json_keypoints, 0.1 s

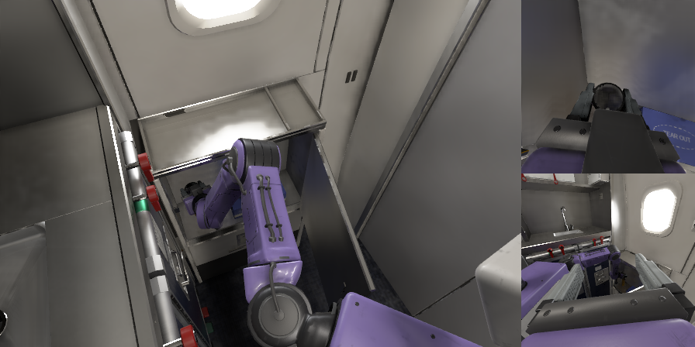R 365 -21 731, -18 98 -7, 97 19 15, 94. L 410 677 132, 50 67 -55, 80 -60 0, 50. Camera -65 223 1131, 52 23 -83, 41 -91 0
{"right": {"points": [386.1, -139.2, 739.5, 309.3, -32.1, 722.7, 420.1, -10.8, 739.5]}, "left": {"points": [349.7, 596.2, 197.6, 438.0, 655.6, 132.2, 382.3, 697.4, 132.0]}}

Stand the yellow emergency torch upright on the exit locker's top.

{"right": {"points": [385.8, -140.0, 739.4, 309.1, -32.9, 722.7, 419.8, -11.6, 739.5]}, "left": {"points": [309.4, 554.4, 205.3, 393.9, 616.8, 139.9, 346.0, 652.8, 139.9]}}
